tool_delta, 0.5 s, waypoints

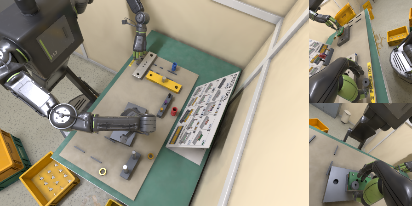R -65 867 334, -1 100 0, -68 -1 73, 37, tips 15 21 124, 23 73 125, 6 72 125, -10 40 66, -22 39 59. L -47 928 821, 0 100 0, 13 0 99, 36, tips 15 -21 125, 24 -72 126, 6 -72 125, -10 -40 66, -21 -39 60. Base. Camera 972, 6 88 46, 100 -7 0

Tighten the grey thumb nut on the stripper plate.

R502499516501500499501t500500500i500500500m499501500r500500500l500500500 L500500500500500500501t500500500i500499500m500500500r500500500l500500500 B500500500
